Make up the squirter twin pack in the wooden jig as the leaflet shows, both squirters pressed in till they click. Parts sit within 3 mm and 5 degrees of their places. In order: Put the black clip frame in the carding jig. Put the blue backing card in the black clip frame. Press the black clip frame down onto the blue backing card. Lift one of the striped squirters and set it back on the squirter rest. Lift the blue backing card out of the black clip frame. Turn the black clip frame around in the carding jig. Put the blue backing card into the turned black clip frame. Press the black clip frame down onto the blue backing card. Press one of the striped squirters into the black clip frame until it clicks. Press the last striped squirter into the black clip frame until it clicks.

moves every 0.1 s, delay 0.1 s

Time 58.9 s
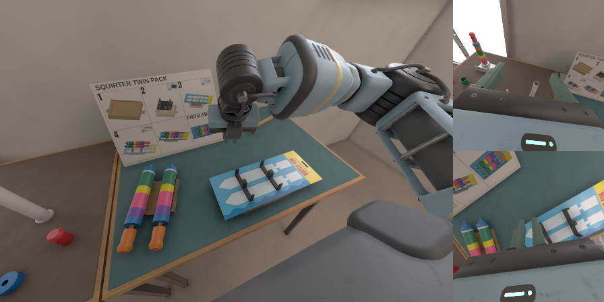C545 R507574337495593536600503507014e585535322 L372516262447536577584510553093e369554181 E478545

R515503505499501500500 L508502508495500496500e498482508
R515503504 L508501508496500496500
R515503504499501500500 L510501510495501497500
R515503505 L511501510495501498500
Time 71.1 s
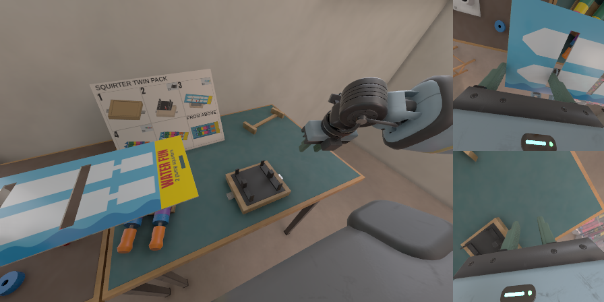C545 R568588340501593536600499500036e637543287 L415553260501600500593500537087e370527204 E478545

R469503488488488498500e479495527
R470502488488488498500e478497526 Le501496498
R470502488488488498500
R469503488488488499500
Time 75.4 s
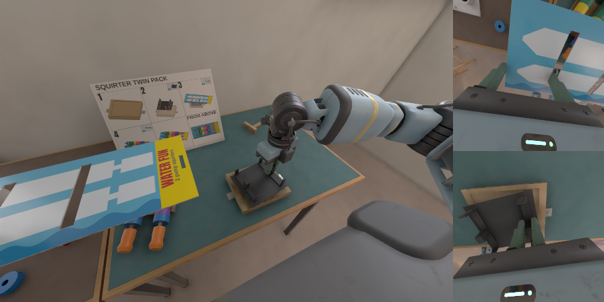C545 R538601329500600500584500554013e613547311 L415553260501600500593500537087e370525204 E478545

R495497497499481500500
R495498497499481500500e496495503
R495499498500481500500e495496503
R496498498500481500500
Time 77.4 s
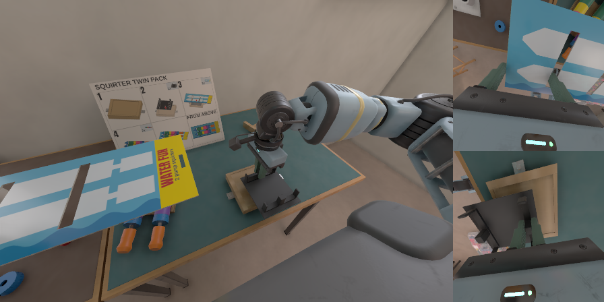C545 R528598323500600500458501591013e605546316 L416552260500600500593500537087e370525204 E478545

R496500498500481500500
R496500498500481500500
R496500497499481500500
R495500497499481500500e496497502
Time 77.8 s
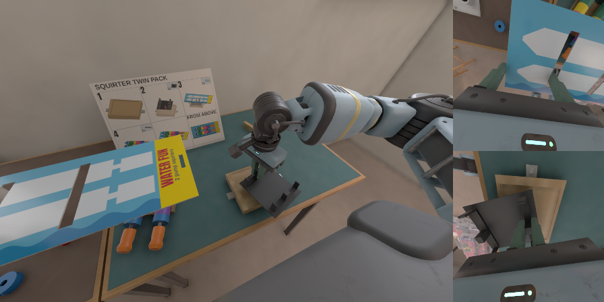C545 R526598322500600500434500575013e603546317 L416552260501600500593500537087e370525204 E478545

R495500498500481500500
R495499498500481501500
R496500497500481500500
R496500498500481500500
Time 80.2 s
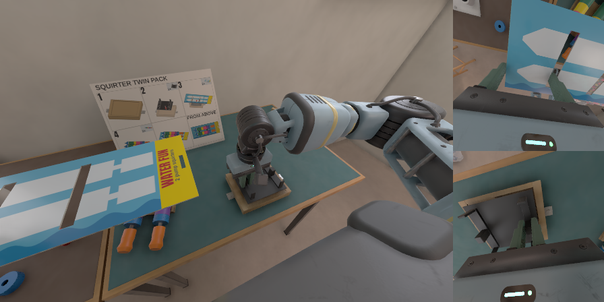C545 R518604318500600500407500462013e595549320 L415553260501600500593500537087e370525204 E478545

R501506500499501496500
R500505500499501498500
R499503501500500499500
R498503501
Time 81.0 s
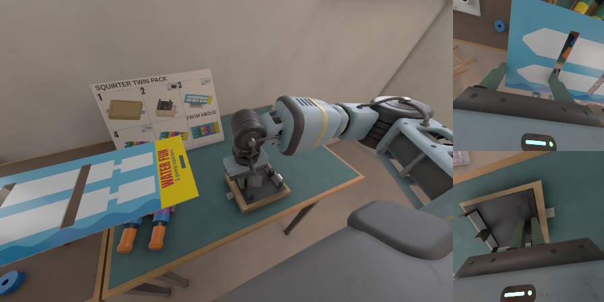C545 R517606318505600500407505464013e591549322 L415553260500600500593500537087e370525204 E478545

R498505503
R499504503501499502517
hold
hold
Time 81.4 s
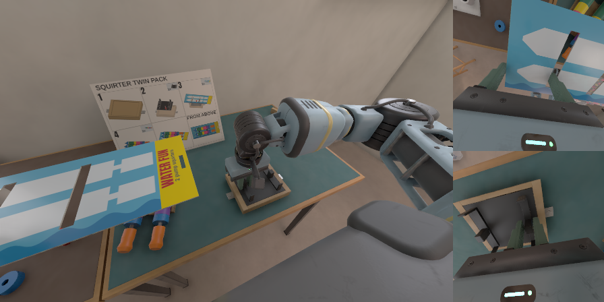C545 R517607318501600501407501463027e593550320 L415553260501600500593500537087e370525204 E478545

hold
hold
hold
hold
R500493500
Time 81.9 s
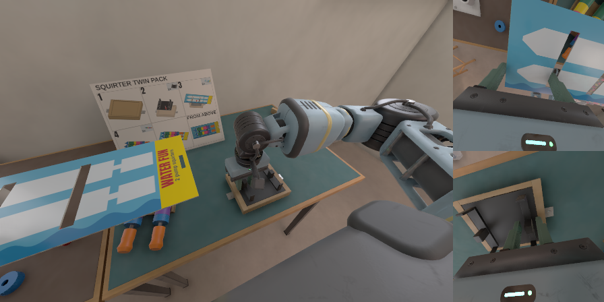C545 R517607318501600501407501463030e593550320 L415553260501600500593500537087e370525204 E478545

R501485501
R503477506501501500500
R505473514503500501500e508483498
R509472527505500502500
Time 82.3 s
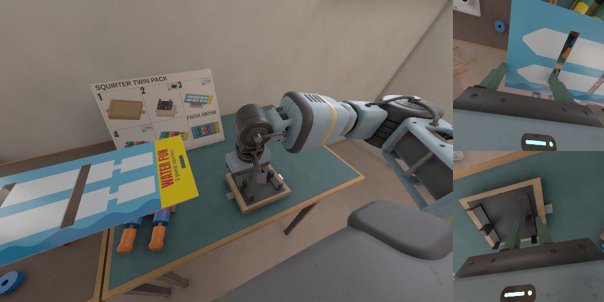C545 R517602319501600502407501463030e594548320 L415553260501600500593500537087e370525204 E478545

R513473537508500502500
R515474542510500502500
R515473542511500503500
R515472542511500503500
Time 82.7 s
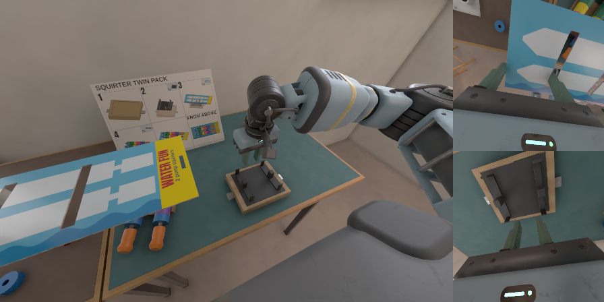C545 R522590334498599513407502463030e600542318 L415553260501600500593500537087e370525204 E478545

R515472542512500503500
R514472542512500503500
R514472541511500503500
R513474537509500503500
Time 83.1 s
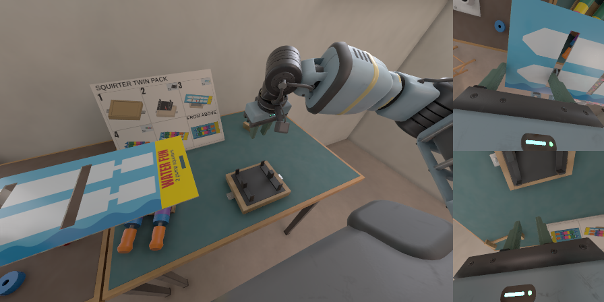C545 R529578352493595529407504464030e606538315 L415553260501600500593500537087e370525204 E478545

R512478532507500502500
R508485523505500501500
R505491515504500501500
R502496507
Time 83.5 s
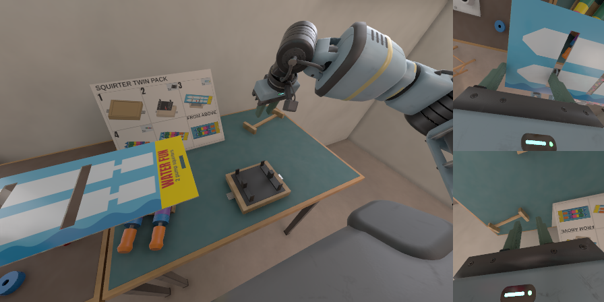C545 R534568365490592539407505464030e608536314 L415553260501600500593500537087e370525204 E478545

hold
hold
L501492501
L503483505500501500500
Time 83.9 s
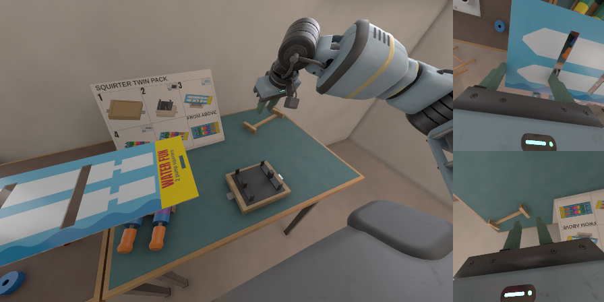C545 R534567367489591541407505464030e608536314 L415553260501600500593500537087e370525204 E478545

L512478518501504500500
L521478532501508500500
L527481542500510500500
L530485546500510500500e524480547
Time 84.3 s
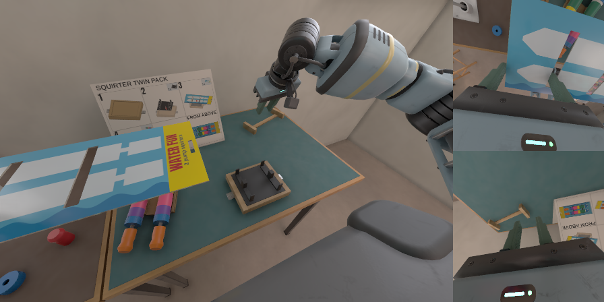C545 R534567367489591541407505464030e608536314 L420545268500600500595500532087e373520214 E478545

Re500496500 L530491547500510500500e527479542
L530494547501510500500e529483540
L530499547501510499500e530490541
L530504547501509499500
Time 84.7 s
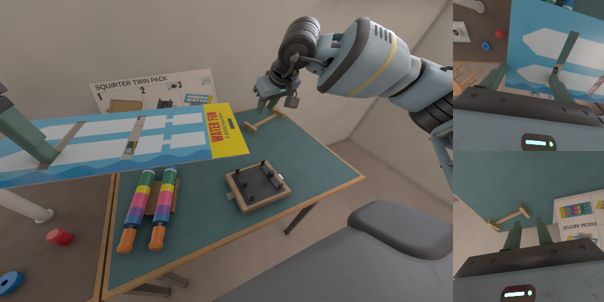C545 R534567367490591541407505464030e608535314 L433540287500600499599500517087e385512233 E478545

L531512545501508500500
L532518542501506500500
L534524537501504500500
L536530531
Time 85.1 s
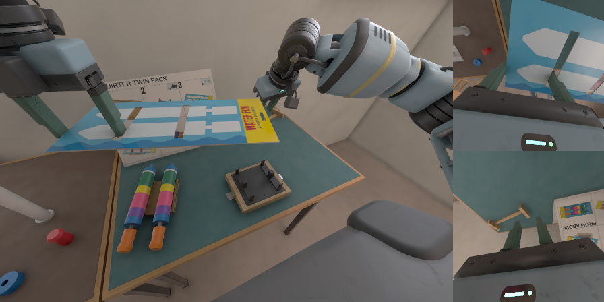C545 R534567367490591541407505464030e608535314 L446544307500600500600500506087e398512250 E478545

L537535522500499499500
L538538514500497499500
L539539507501495500500
L540538501501493500500
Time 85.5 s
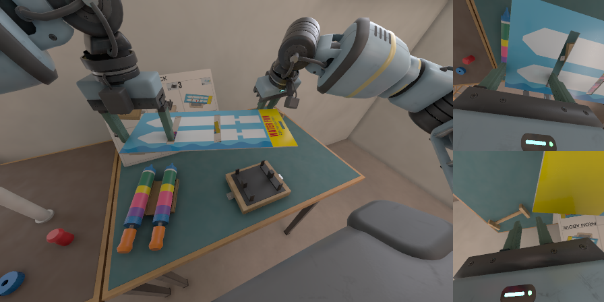C545 R534567367489591541407505464030e608535314 L462559316500600499600500506087e410518261 E478545

L542537495501492499500e519511513
L543536492500491499500
L543533489500490500500
L543532488500490500500e524517513
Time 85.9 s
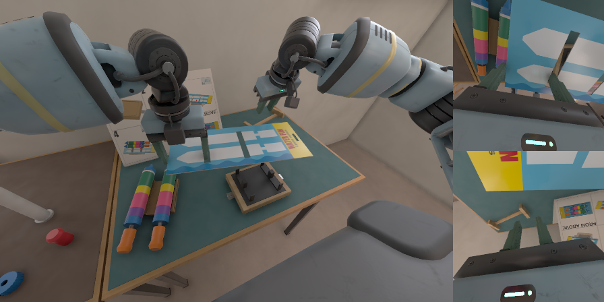C545 R534567367490591541407505464030e608535314 L480574315500600500598500518087e419523268 E478545

L543532487500491500500e526520513
L543532486500491499500
L539532487501492499500
L532532490501493499500
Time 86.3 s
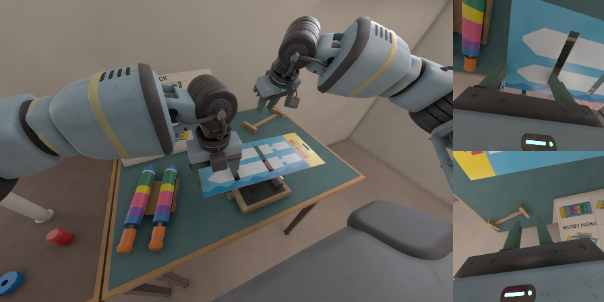C545 R534567367489591541407505464030e608535313 L499588310500600500595500532087e431530273 E478545

L519525494500496500500
L507516498
L501509499
hold
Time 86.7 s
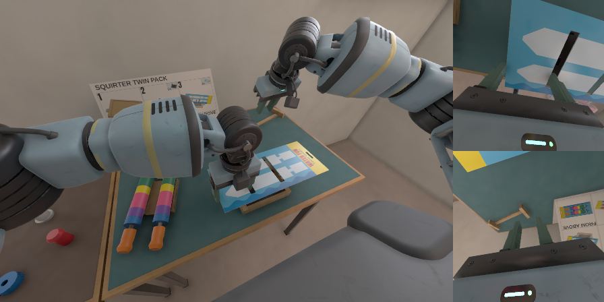C545 R534567367489591541407505464030e608535314 L508599307500600500593500538087e438536275 E478545

hold
L500500501
hold
L500500500
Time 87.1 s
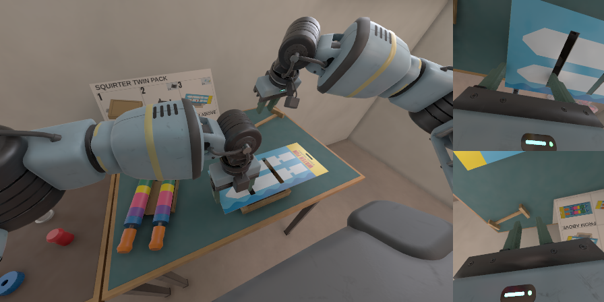C545 R534567367489591541407505464030e608535314 L508600307500600500593500538087e438536275 E478545

hold
hold
L501502501
L501505501
L501506500
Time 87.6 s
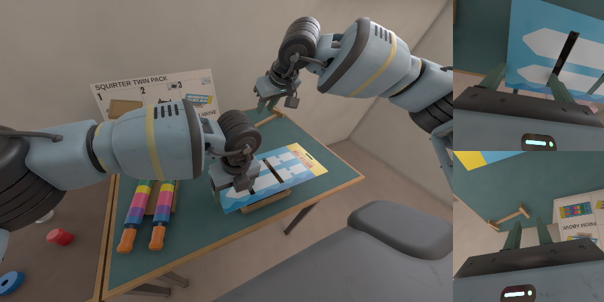C545 R534567367489591541407505464030e608535314 L508601307500600500593500538087e438536275 E478545

L501505500
L500505500
L500504500
L500502500
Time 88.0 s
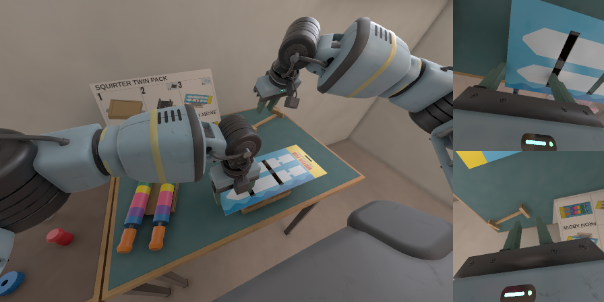C545 R534567367489591541407505464030e608535314 L508603307500600500593500538087e438538276 E478545

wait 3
L500500500
hold
hold
L500505500
L500511500
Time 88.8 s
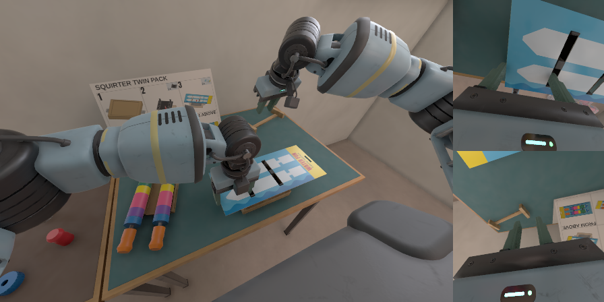C545 R534567367489591541407505464030e608535314 L509604307500600500593500538087e438538276 E478545

L500513500
L500511500
L500507500
hold
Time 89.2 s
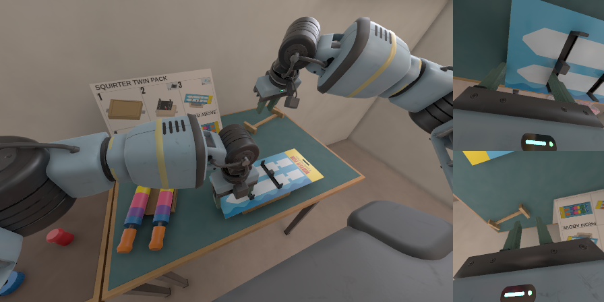C545 R534567367489591541407505464030e608535314 L508609307500600500593500538087e438541276 E478545

hold
L500500500500500500506
hold
hold
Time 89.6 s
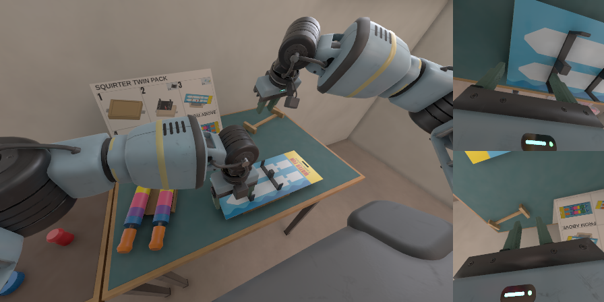C545 R534567367489591541407505464030e608535314 L508609307500600500593500538093e438541276 E478545

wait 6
R497501498499503501515 L500492500
R493502495499506502530 L500483500
R488504492499510504500 L498473500
R483506489498514506500 L495465499
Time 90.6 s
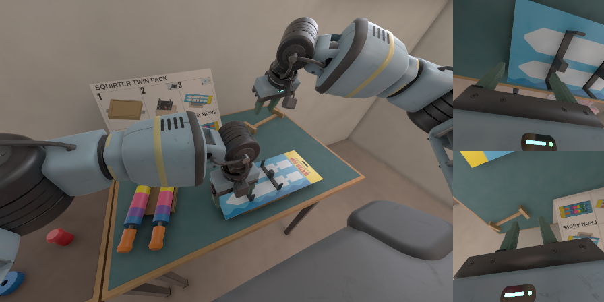C545 R533567366490591540405503468047e607535314 L509606307500600500593500538093e438539276 E478545

R481506487498517507500 L487458498500500501500
R481506487498517507500 L479454496501500501500
R481506488498517507500 L473453494502500502500
R482507488497517508500 L469455493
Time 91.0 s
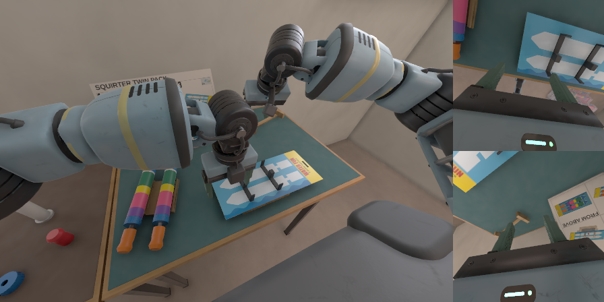C545 R525570361490591540401493490060e603536316 L503589306499600501593500538093e433530274 E478545

R482506488497517508500 L466457493501500502500
R483506489498518507500 L465459493502500503500
R484506489498518507500 L464460492503500503500e475473481
R485506490498517507500 L463460492503500503500e473477479
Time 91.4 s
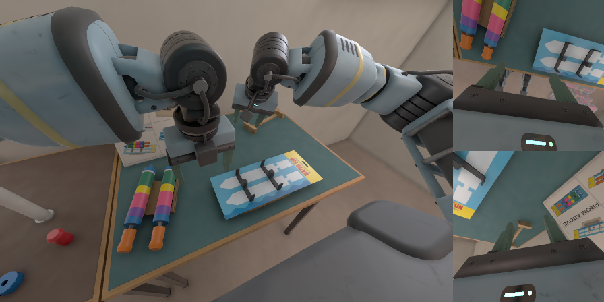C545 R518573356490592539403483517060e597537319 L489570303496600504593502538093e421519267 E478545

R485505490498517507500 L461461491503500503500e473481478
R485506490498518507500 L460464491503500503500e473483476
R486506491498518507500 L458465490503500503500
R487506491498517507500 L457467489504500503500
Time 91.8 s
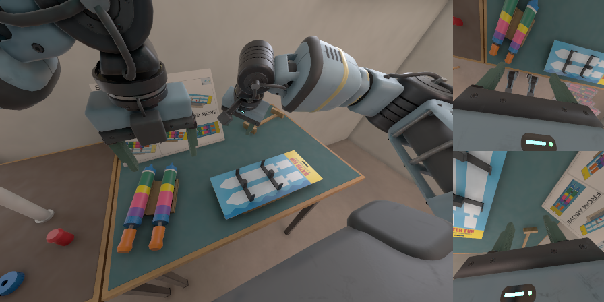C545 R511575352491592539413474542060e592539321 L473553299492599509592504538093e410510258 E478545

R487505491498517507500e488500503 L456471489505500503500
R486504491498517507500 L454475488505500504500
R486504491498518507500 L450480487505500504500
R487506491498518506500 L449487486506500504500
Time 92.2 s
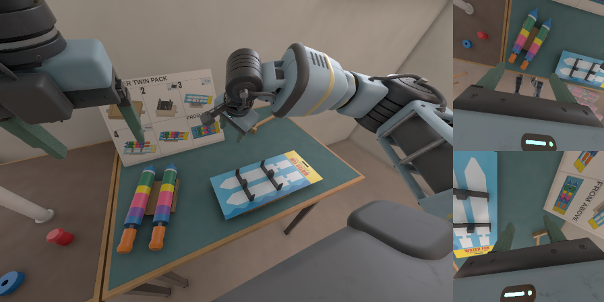C545 R505577348491592538430467563060e586540323 L453540295488598516592505538093e397506245 E478545

R488505492498518506500 L448495485506500503500
R488505492498517507500 L448502485506500503500
R487505492499517507500 L449509485506500503500e470518458
R487505492499518506500 L450515485505500503500e472520455
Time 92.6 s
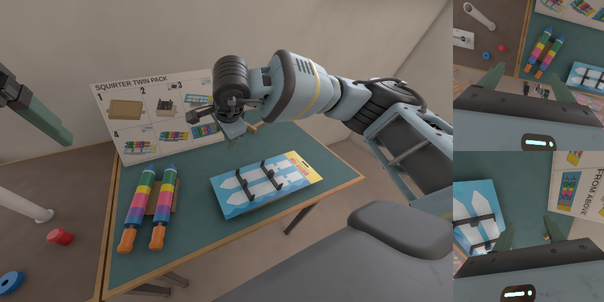C545 R500580344492592537452464580060e581542324 L431537288483595525592506539093e383511229 E478545

R487504492499518506500 L451519485504500503500
R488504492499518507500 L453522486504500502500
R488505491499517507500 L457523487504500502500
R487505491499517507500 L463521488503500502500
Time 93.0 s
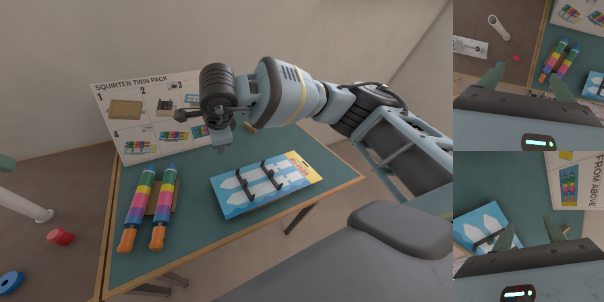C545 R495582341493592538479462590060e574544324 L410545282480593532592507539093e372521210 E478545

R487504492499518507500 L473515491502500502500
R487504492498518506500 L483510495
R488505492499517506500 L493505498
R487505491499517507500
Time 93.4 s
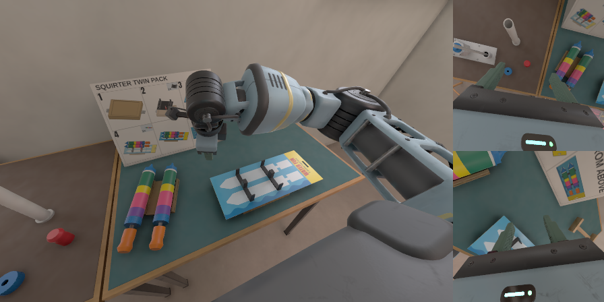C545 R489583337493593537507463593060e568547325 L397552278478591535592508539093e369528198 E478545

R487505491499518507500e487500500
R486504491499518507500e487491500
R486504491500518507500e485493499
R486504491500518507500
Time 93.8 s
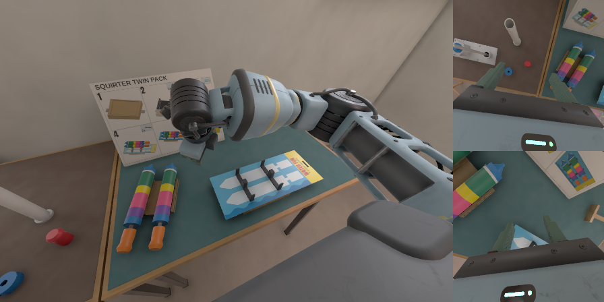C545 R483585333494593537534467588060e562546325 L397552278477591535592508539093e369529198 E478545

R486505490499517507500
R486505490499517507500e484500498
R485505491500518506500e484493498
R484505490500518507500e482497497
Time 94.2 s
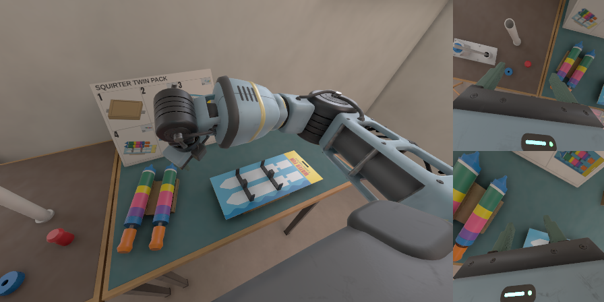C545 R477588329494592538559473576060e555547324 L397552278477591535592508539093e369529198 E478545

R484505490499517507500
R485506490499517507500
R484505490500517507500e481504495
R483505489500517507500e481495495
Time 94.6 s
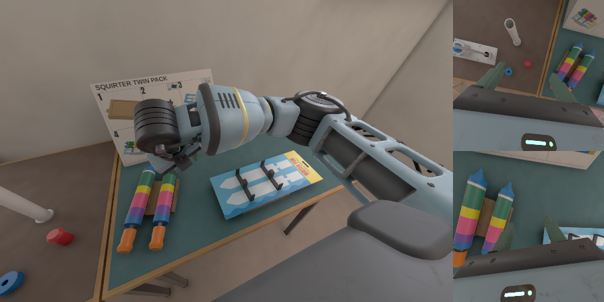C545 R471590325495592538577479560060e547547322 L397552278477591535592508539093e369529198 E478545

R482506488500518507500e482495495
R483507488500518508500
R482507488500517508500
R481508488500517507500
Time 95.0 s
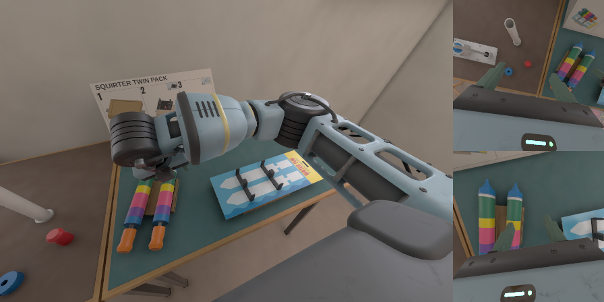C545 R463592320496592539593490534060e539547320 L397552278478591535592508539093e369529198 E478545

R482509488500515506500
R485511490500513506500 L499500500
R491512494500508504500
R497512498
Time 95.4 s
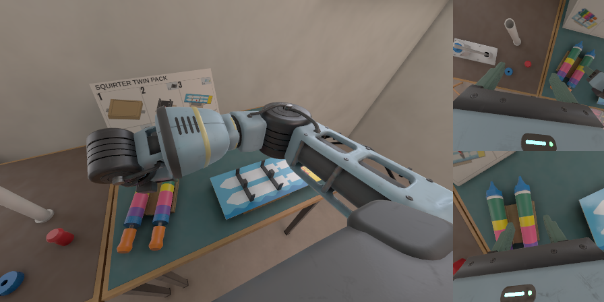C545 R456596315496592540599499512060e531551316 L397552278478591535592508539093e369529198 E478545

R500508500
hold
R500501500
hold
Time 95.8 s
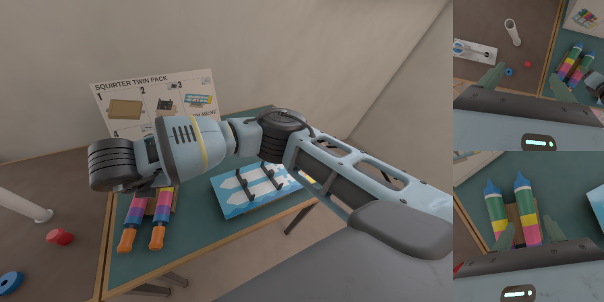C545 R455600314496591540600500510060e530553316 L397552278478591535592508539093e369529198 E478545

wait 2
R500500500500500497500
R500501500501500494490
R499504499501500490500e483489492
R499507499501500488500e480486490
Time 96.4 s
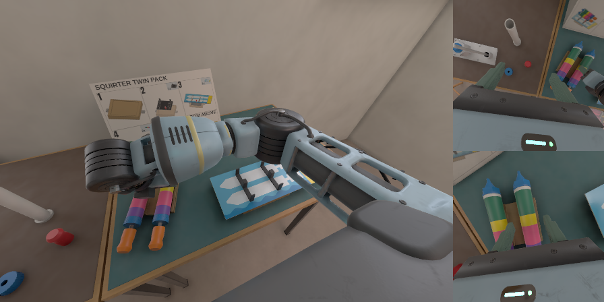C545 R455600314500591541599496510053e529553315 L397552278477591535592508539093e369529198 E478545

R499515500501500492500e486495492
R500523500
R501522500
R501517500
